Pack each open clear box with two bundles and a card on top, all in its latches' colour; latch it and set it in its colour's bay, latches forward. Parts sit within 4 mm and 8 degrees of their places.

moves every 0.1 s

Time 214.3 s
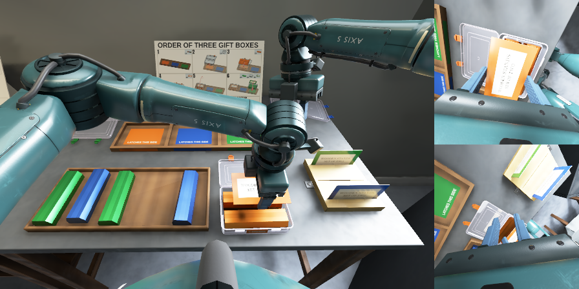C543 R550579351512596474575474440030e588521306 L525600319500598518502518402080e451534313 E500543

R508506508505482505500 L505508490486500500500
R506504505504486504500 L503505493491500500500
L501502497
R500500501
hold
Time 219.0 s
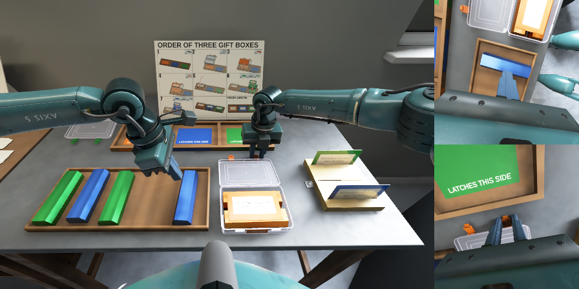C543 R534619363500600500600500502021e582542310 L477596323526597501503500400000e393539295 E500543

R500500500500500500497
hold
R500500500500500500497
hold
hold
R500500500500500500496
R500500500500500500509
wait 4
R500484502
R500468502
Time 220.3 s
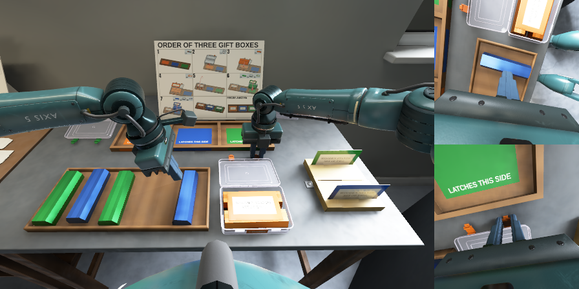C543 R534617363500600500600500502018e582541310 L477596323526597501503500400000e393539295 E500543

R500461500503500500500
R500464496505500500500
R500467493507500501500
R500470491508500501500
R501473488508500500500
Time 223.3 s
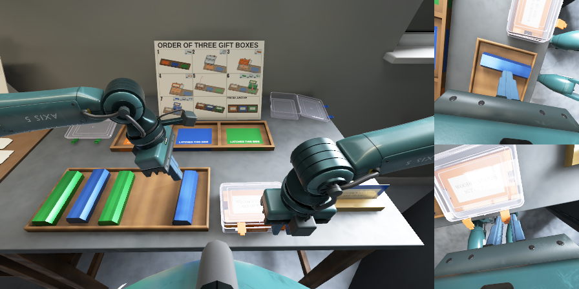C543 R535605297500600504600500502018e607529296 L477596323526597501503500400000e393539295 E500543

R500513498
R500504499499500500500
R500500500
hold
hold
hold
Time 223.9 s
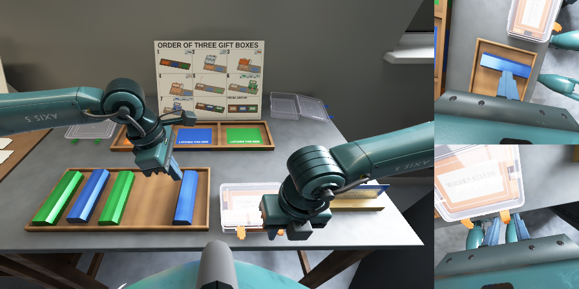C543 R535609296500600500600500502030e607531296 L477596323526597501503500400000e393539295 E500543

R494488499500500500540e493490503 L515502504
R487479497500500500540 L531504508
R477484495500500500540 L542506511499500500500
R472495493 L547507512
R481501495 L549507513
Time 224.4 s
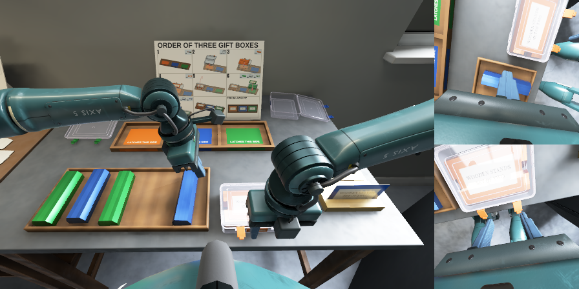C543 R528603294500600500600500502056e598527302 L490598327526597500503499400000e407540305 E500543

R493501498 L550507513
L551507513
L549507512
L541506510
L532504508
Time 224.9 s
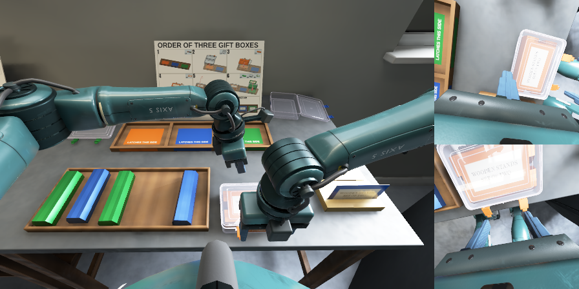C543 R525604293500600500600500502074e596527303 L518602334525597500503499400000e432543313 E500543

L518502505
L507501502
hold
hold
hold
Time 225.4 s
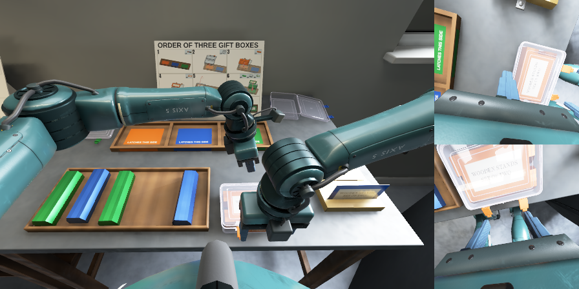C543 R525604293500600500600500502074e596527303 L523603335526597501503500400000e437544314 E500543

R500510501 L500509500
R500519502500500499500 L500519500
R500520503 L500524499
R499515503 L500523498
R499511504 L500518497500499499500
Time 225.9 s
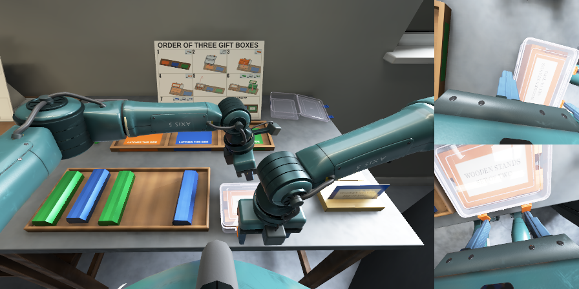C543 R525611295501600500600499502074e595532304 L523612335526597501502500400000e437548313 E500543

R500508505 L500513497
R500505506 L500509495500500500500
R500504505 L501505493
R500502503 L501502494
R500501502 L500500495499500500500
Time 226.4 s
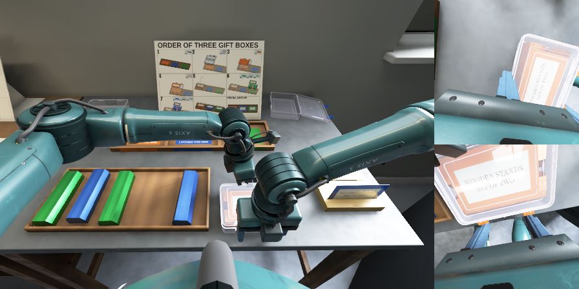C543 R525614297501600500600499502074e594534305 L523616332526596501503500400000e437550313 E500543

R500500503501500500500 L500500495
R500500504502500500500e500497500 L500500494498500500500
R500500506e499496500 L500500493e499498500
R500500508502501500500 L501500492
R500500509 L501500491498501500500
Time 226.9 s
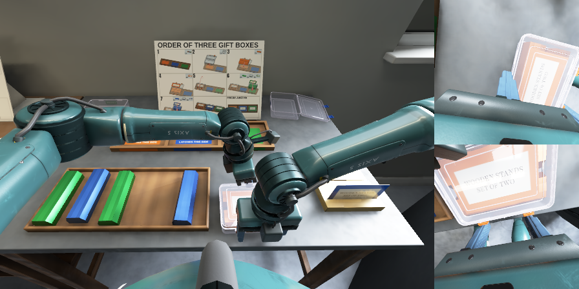C543 R525614297501600500600499503074e594533305 L523616332526596501504500400000e436550313 E500543

R500500508503501500500
hold
L502501491
R500499508 L502500491
R500494508 L502495491
R500486508 L502487491
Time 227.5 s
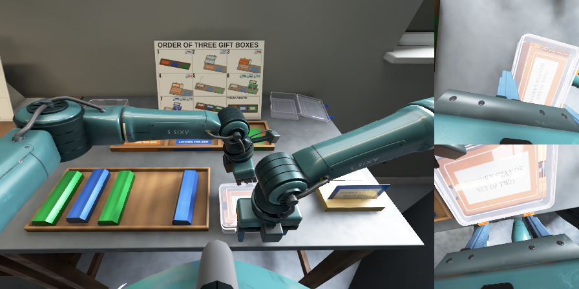C543 R525613297500600501600499504074e594532305 L523615332526596501504500400000e436549313 E500543

R500476508 L502478491
R498470510 L500472492
R491470517 L492472500
R481475526 L483476508497502500500
R474485533502502500500 L476486516
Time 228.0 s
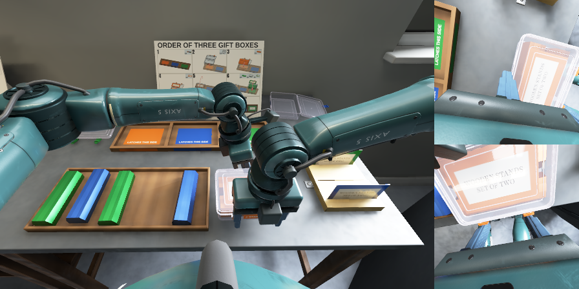C543 R522601299501600501600499504074e592526305 L520603334526596501504500400000e433543313 E500543

R470494537e473497512 L473495520
R469498539e469500512 L472500522
R469499538503503501500e471500510 L472501521498503500500
R468500538 L471501521
R469499539 L471501522
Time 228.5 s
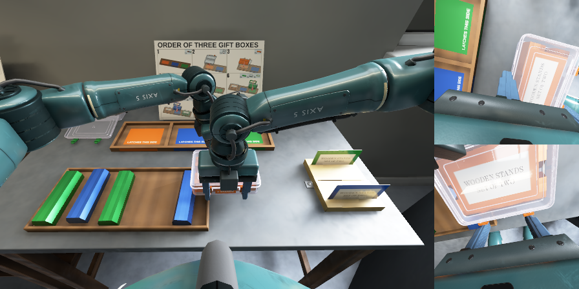C543 R505599316501600500600499502074e576526311 L503601351526597500502500400000e425543312 E500543

R469499539503502500500 L471501522
R469499538 L472501522497502500500
R469499538503502501500 L472501522
R470499538503502501500 L472502522498502500500
R473499535 L475502519
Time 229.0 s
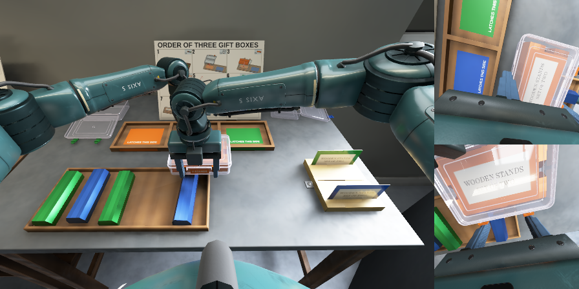C543 R488600332501600500600499501074e558530313 L487601367526597500501499400000e422544311 E500543

R478499530 L480501514498502500500
R488498521 L490500505
R497498513503502500500 L499500497
hold
hold
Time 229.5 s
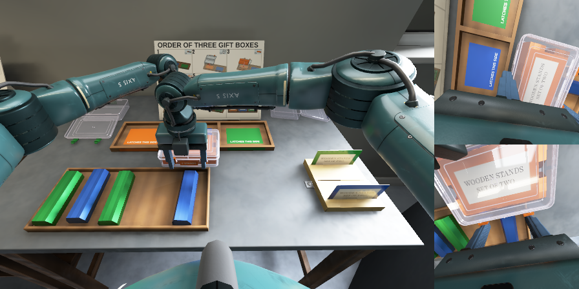C543 R482600338501600501600499499074e551532313 L481601372526596500500500400000e423545311 E500543

L502501493
B499503500
B499508500
B500515500
B501520500
B500525500
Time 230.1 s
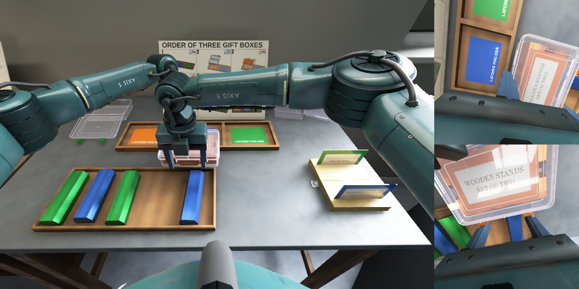C543 R482600338501600501600499499074e549532313 L481601372526597500500500400000e422545311 E500543

B500528500
B500532500
B500534500
B500536500
B500536500
